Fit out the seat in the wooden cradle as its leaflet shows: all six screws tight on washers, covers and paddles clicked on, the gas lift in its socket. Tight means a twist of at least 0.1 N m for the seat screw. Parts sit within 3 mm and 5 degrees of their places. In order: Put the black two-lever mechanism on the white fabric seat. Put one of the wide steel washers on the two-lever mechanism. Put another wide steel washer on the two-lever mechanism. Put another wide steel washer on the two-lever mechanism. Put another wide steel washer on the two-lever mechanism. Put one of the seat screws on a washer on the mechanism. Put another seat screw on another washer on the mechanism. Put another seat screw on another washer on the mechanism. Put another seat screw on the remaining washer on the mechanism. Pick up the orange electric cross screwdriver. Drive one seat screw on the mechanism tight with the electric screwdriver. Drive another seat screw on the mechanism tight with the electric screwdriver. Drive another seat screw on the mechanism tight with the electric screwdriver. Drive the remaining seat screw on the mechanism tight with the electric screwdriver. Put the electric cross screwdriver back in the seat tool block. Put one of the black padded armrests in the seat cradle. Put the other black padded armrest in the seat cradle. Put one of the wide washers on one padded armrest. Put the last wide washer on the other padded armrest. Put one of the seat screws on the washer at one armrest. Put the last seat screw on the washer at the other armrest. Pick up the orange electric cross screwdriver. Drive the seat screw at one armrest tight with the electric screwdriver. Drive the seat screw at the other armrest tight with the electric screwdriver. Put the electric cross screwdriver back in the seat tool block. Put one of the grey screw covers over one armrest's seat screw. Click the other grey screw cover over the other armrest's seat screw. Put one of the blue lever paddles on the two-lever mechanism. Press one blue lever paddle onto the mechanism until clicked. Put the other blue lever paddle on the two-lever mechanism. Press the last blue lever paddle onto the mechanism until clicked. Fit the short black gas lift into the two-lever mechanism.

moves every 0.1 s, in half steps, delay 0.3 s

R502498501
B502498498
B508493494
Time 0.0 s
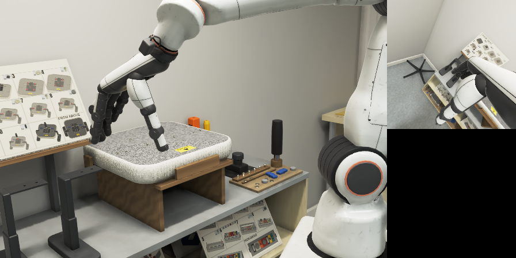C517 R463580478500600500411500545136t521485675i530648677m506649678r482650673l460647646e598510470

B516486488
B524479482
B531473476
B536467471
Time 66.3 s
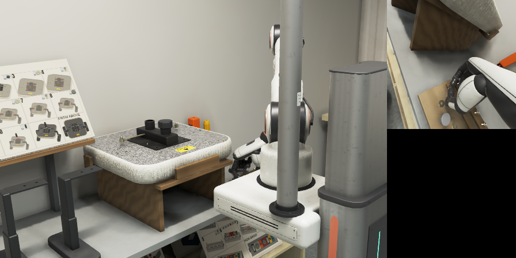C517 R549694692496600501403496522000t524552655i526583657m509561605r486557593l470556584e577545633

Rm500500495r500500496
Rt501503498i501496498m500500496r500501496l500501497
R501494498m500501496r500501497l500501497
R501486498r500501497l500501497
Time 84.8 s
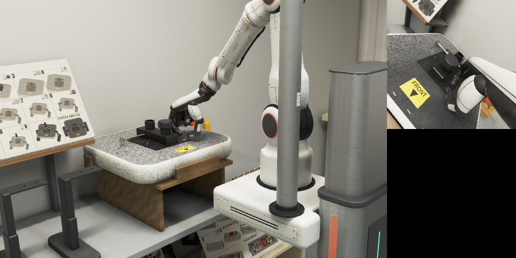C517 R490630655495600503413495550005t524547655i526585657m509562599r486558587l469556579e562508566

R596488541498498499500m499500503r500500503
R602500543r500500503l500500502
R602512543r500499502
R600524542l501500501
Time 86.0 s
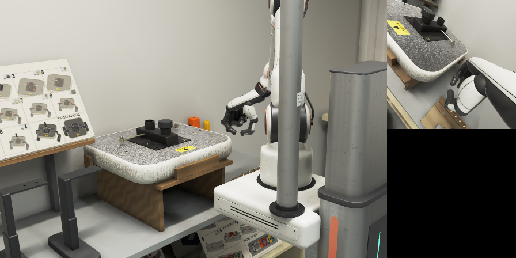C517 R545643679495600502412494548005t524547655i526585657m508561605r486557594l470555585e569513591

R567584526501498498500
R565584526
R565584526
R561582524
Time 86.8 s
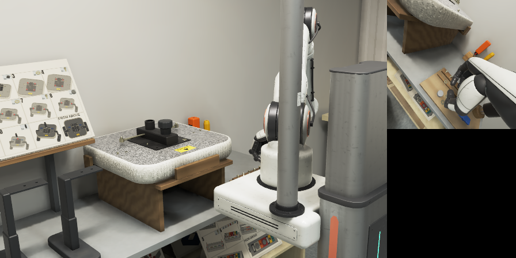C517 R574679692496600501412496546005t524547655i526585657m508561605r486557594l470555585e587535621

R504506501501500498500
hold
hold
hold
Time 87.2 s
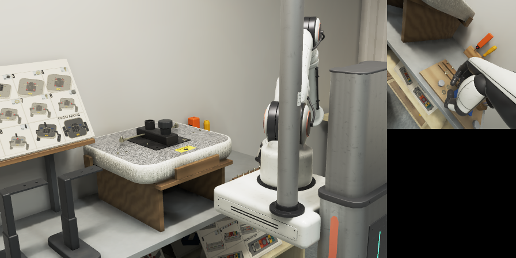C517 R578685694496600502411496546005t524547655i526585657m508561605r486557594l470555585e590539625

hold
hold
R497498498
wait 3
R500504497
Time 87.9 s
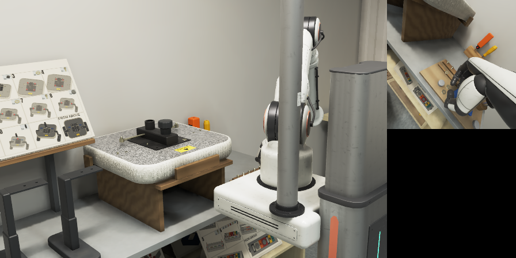C517 R578685694497600502412496546005t524547655i526585657m508561605r486557594l470555585e589539624

R500514497
R500530497
R498540499
R498536499
R500528497
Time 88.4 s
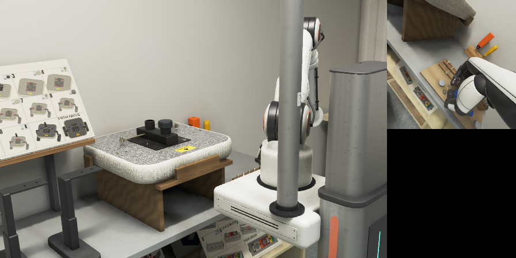C517 R577686694497600502411496546005t524547655i526585657m508561605r486557594l470555585e590540625

R500518497
R500512497
R500504500
hold
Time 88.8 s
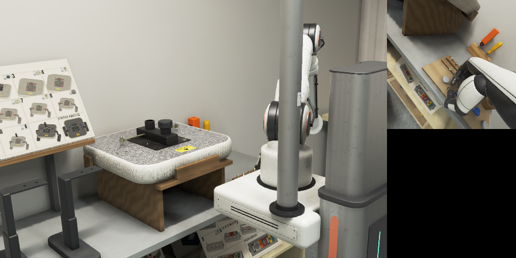C517 R577694694497600502411496546005t524547655i526585657m508561605r486557594l470555585e591545629

Ri499500500
hold
Rt500503500i500497500
Rt500505500i500495500
hold
R500500497t500504500i501495500
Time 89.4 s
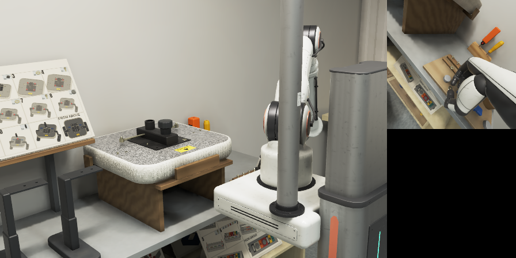C517 R577696694497600502412496546004t524548655i525585657m509561605r486557594l470555585e592546630

Rt500499500i500499500
R500502497t500501498i500497498m500500499r500500498l500501499
R500502497t501502498i501496498m500500495r500500496l501500496
Rr500500496l501501496
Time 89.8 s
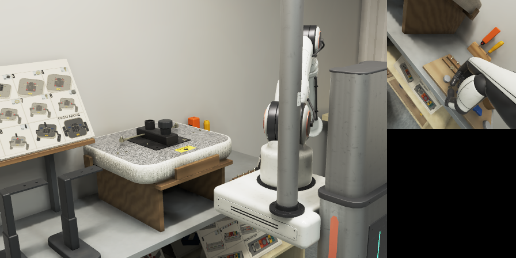C517 R577695694497600502412496546000t524551655i526583657m509561605r486557594l470555585e591546630

Rm500500495r500500496l501501496
Rt500503499m500500496r500500496l501501496
Rm500500496r500501496
R498498499m500500496r500501496l500501497
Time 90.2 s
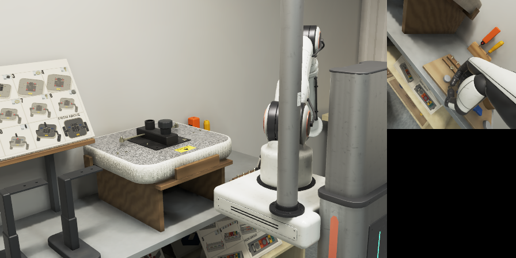C517 R577696694497600502412496546000t525551654i526582657m509562599r486557589l470556580e592546630

R500490497m500500496r500501496l500501497
R500482497
R500472497500502500500i500497499m500501498r499502498l500501499
R498464499498506499500t500502499m500501501r499502500l500500501
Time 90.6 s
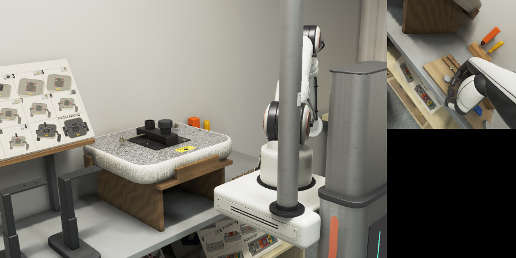C517 R577696694497600502412496546000t525551654i526582657m509562595r486558585l470557577e591546630

R498446499500514497500m500501502r500501502l500500502
R498428499498520496500m500500503r500500502
R500410497498526496500
R501396498495532497500t500503499
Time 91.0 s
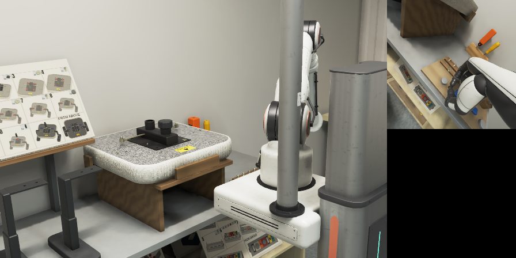C517 R578687694498600502414497551000t525551654i526582657m509563594r486559584l469558576e589539625

R503392495495532497500
R503392495495532497500t500504499i500496498m500500499r500500499l501500499
R503392495495532497500m500501498r500501498
R505390496493532495500m500501497l501501498
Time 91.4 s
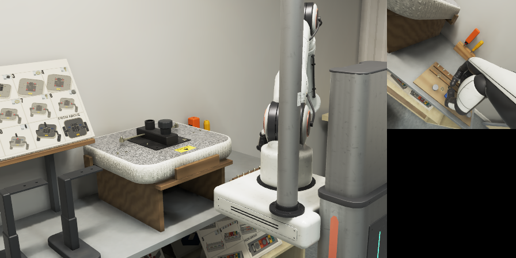C517 R578669693500600500426500567000t524551654i526582657m509562595r486559585l469558577e584528614

R506390492493532495500r500501498
R506392492495534497500
R504392488494534498500
R504390488494532498500
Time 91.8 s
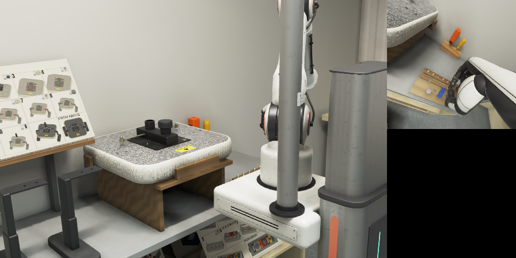C517 R579645692502600496445504583000t524551655i526582657m509563593r486560583l470558575e576516596

R500390486494532498500
R498394482494532498500
R495394477494532498500
R488394472494532498500
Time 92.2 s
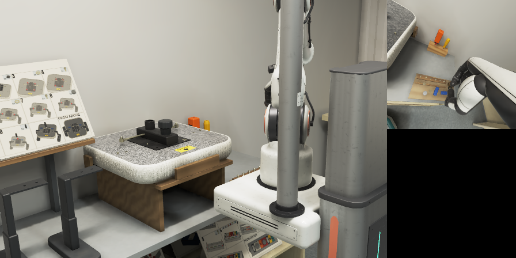C517 R580622689502600493468507594000t524551655i526582657m509563592r486560582l470559575e569510578

R479398468496532499500
R468406462496532499500
R456416454496532499500
R443426449496532499500
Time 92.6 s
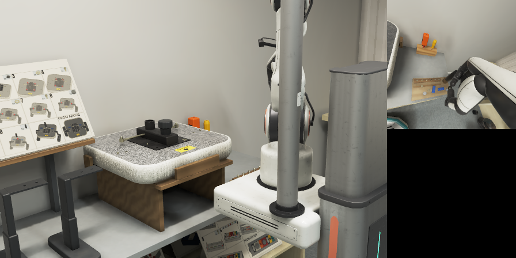C517 R577597682499600491495509599000t524551655i526582657m509563592r486560582l470559575e563508557

R430442447496532499500
R421458446497532498500
R413474446496532499500
R406486445497532500500
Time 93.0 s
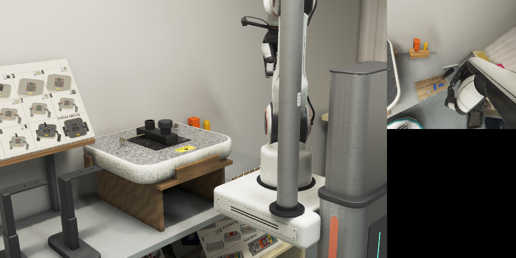C517 R565581671497599490521510597000t524551655i526582657m509563592r486560582l470559575e564511541

R404498449497532500500
R404504452496532499500
R402514452496532499500
R402520455498532499500
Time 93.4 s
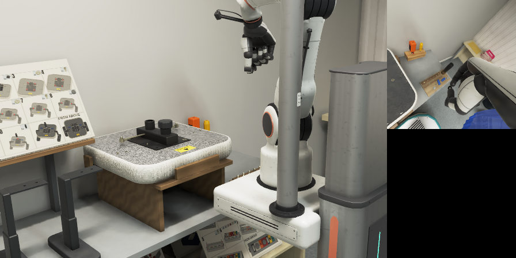C517 R546577659495600493545509589000t524551655i526582657m509563592r486560582l470559575e574513535

R401526456498532499500
R403530458498532499500
R401536459498532499500
R403542460497532498500
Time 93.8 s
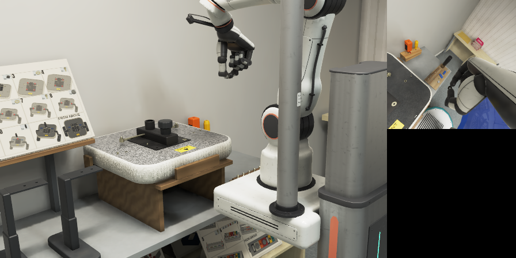C517 R526580649494600496566507575000t524551655i526582657m509563592r486560582l470559575e579511545

R405548464497532498500
R406552467498534499500
R409558472498532499500
R413564475500532497500
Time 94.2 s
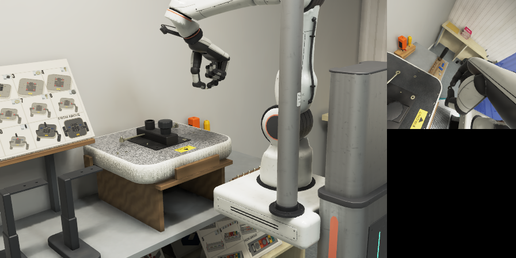C517 R505589640496600499583504556000t524551655i526582657m509563592r486560582l470559575e567508560

R416570477500532497500
R420574482500532497500
R424578485498534496500
R428580488498534496500
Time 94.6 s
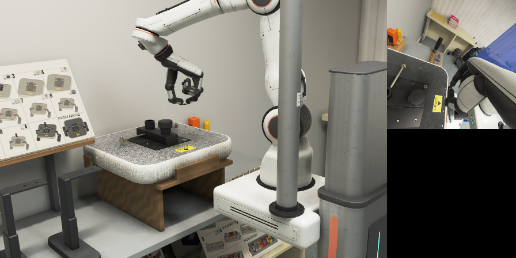C517 R488600635499600501593501536000t524551655i526582657m509563592r486560582l470559575e551509569

R436576494500528497500
R447566494498524499500
R463548496497518500500
R480528498499510502500
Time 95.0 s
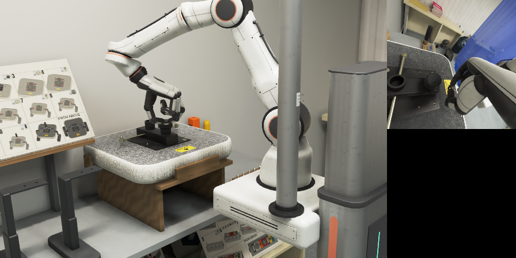C517 R472616632504600502599496512000t524551655i526582657m509563592r486560582l470559575e528518579

R491514499
R498504499
R503500500499500502500i501496498
R503498500t500503499i500497499m500500501r499500501l500499501
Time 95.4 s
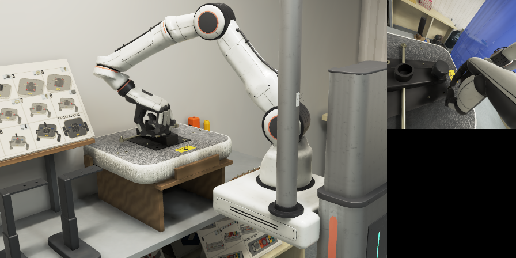C517 R465626631505600501600495500000t524551655i526582657m509563592r486560582l470559575e515526585

Rm500499502r500499502l500499502
R503500500m500499503
R503510500i501497498r500499502
R503522500
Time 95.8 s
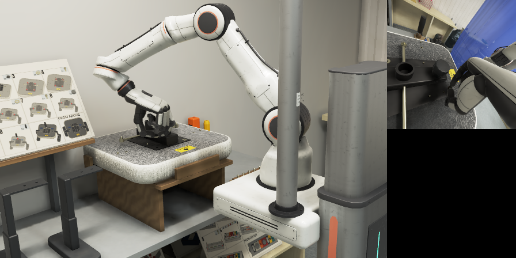C517 R465626631505600500600495500000t524551655i525582657m509563593r486560583l469558575e516526585

R503534500
R503540500
R503532500
R503516500m500500502l501499501
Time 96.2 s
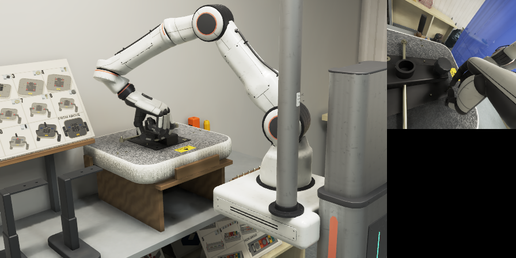C517 R464629631505600500600495500000t524551655i526582657m509562595r486559585l469558577e515527585

R503504500m500500501
hold
hold
hold
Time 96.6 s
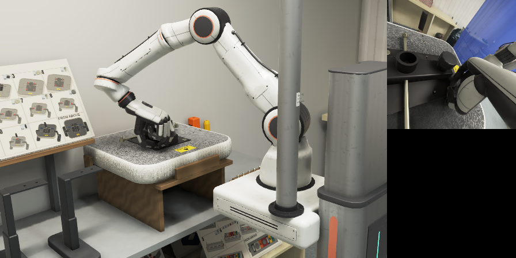C517 R464635631505600500600495500000t524551655i526582657m509562596r486558585l469557577e513529586

hold
R507500500
hold
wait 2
Rt500501499i500499499
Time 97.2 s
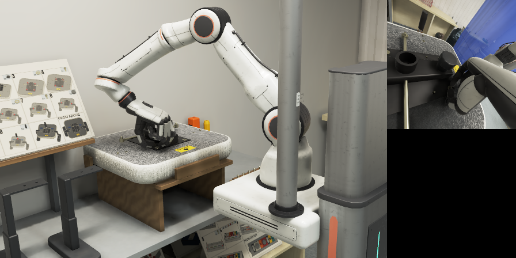C517 R465635631505600500600495500000t524551655i526582657m509562596r486558585l470557578e513529586

Rt500499500i500499500
Ri500501500
Rt500498500i500502500
Rt500497500i500503500
Ri500503500
Rt500497500
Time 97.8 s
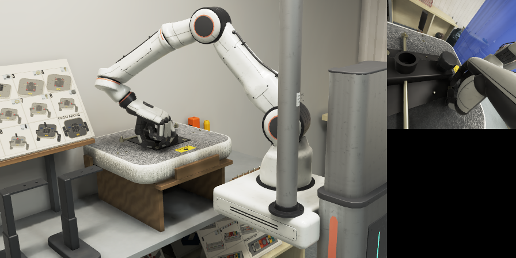C517 R465635631505600500600495500000t524550655i526582657m509562596r486558585l470557578e513529586

Rt500497501
R503494500
R503486500
R503472500t500500501m500500502r500500502l500500501
R503458500t500501500i499500500m500500505r500500503l500500502
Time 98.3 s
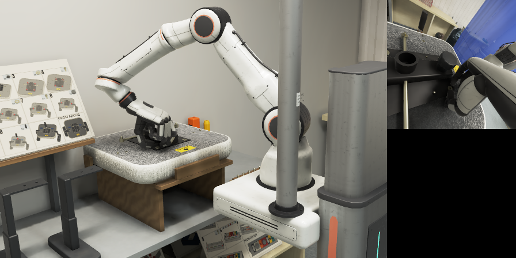C517 R465635631505600500600495500006t524546655i526585657m509562596r486558585l470557578e513529586

R503456500t500502499m500500507r500501504l500500502
R503466500m500500503r500500503l500500502
R504482501m500500503r500500503l500500502
Rm500500503r500500503l500500502
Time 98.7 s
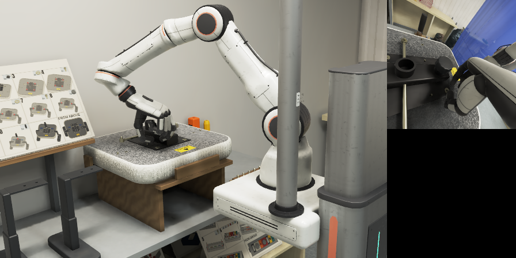C517 R465629631505600500600495500006t524546655i525585657m509562600r486558588l469557579e515527585

R503498500r500500503l501500502
Rr500499502l501500502
hold
R503498500t500499502i499502503
